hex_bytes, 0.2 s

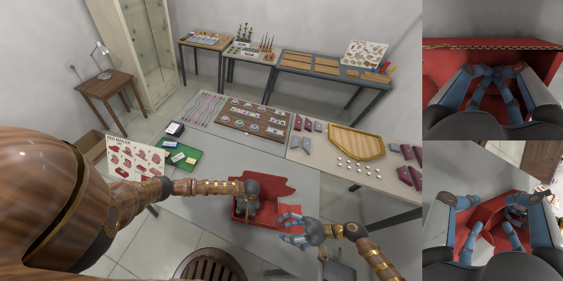R 380 937 187, -73 67 16, -31 -53 79, 80, tips 0 -50 178, 50 0 178, 0 50 179, -50 0 179. L 204 1013 317, 6 100 -2, -84 4 -54, 6, tips 0 13 174, 11 0 175, 0 -13 175, -11 0 174. Base. Camera 1030, 0 76 64, 100 0 0

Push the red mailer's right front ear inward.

7D48A485F80080080096E800800800800800800800800800800800800800800800800800800F6C80081080B80E7FF8108007EF80E7DD7FF80E800800800
